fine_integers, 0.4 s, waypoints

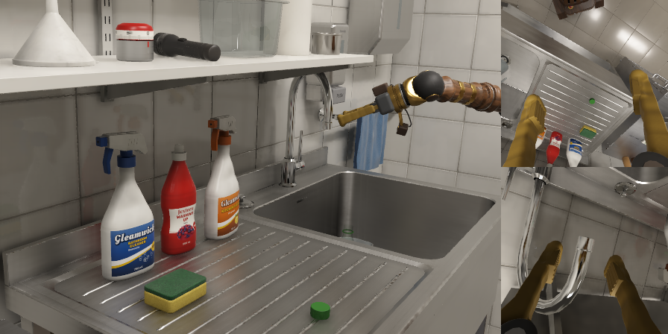R 538 -588 1137, 77 -46 -44, 51 86 0, 53. L 434 -8 1336, 0 0 -100, 0 100 0, 100. Camera 1030 750 1357, -18 -95 -25, -98 17 3
53775,-58773,113684,5388,19717,-3423,5256,43362,-783,133627,-15,31396,-19,10000

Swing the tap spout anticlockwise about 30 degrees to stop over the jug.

57443,-61033,113884,5384,19704,-3416,5246,43377,-790,133655,-12,31437,40,10000
